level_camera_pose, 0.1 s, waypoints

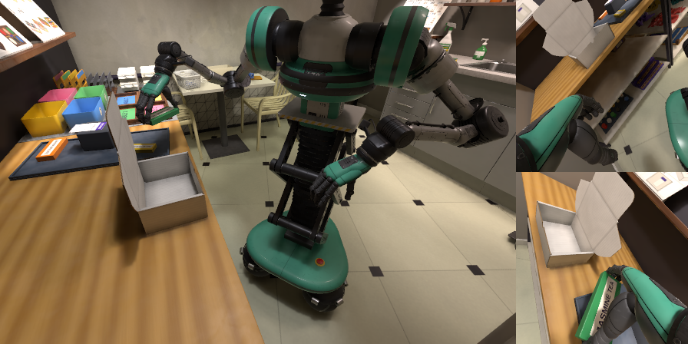R -336 315 811, -1 100 2, -46 1 -89, 96, tips 15 -23 117, 21 118 117, 4 118 119, -12 118 114, -28 109 99. L 202 423 500, 0 100 -1, 100 0 7, 73, tips 15 -3 125, 21 -90 126, 4 -90 126, -13 -91 122, -27 -92 108. Base. Camera 1291, 0 57 82, 100 0 0
R416579453499600502454501411096t500500500i500500500m500500500r500500500l500500500 L551606375500600499600500507073t500500500i500500500m500500500r500500500l500500500 B500500500

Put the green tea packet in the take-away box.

R427582431500600502486502401096t498504501i499489504m500495502r500500501 L550606375500600500600500507073
